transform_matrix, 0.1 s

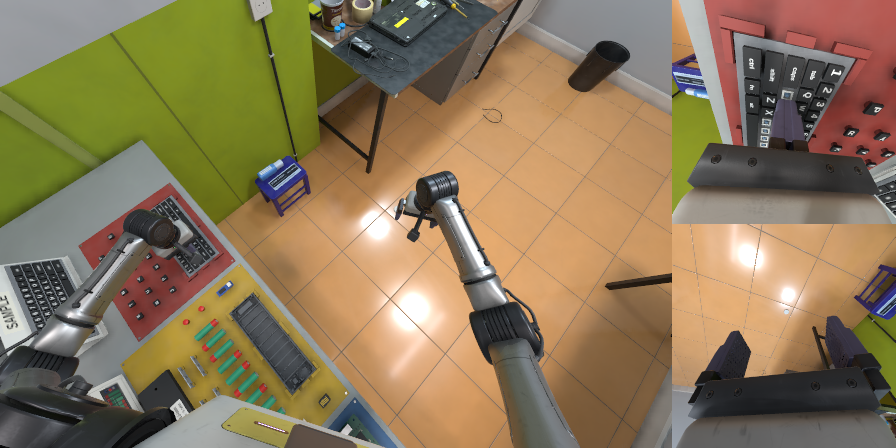R 565 -139 58, 0 0 -100, 0 100 0, 94. L 307 496 27, 0 0 -100, -86 51 0, 0. Camera 214 14 772, 35 9 -93, 26 -97 0
right matrix: -1.000 0.000 0.000 0.565 0.000 1.000 0.000 -0.139 0.000 0.000 -1.000 0.058; gripper: 0.094
left matrix: -0.513 -0.859 -0.001 0.307 -0.859 0.513 -0.002 0.496 0.002 -0.001 -1.000 0.027; gripper: 0.000

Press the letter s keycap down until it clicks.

right matrix: -1.000 -0.001 0.000 0.565 -0.001 1.000 0.000 -0.139 0.000 0.000 -1.000 0.058
left matrix: -0.513 -0.859 -0.001 0.307 -0.859 0.513 -0.003 0.496 0.003 0.000 -1.000 0.019
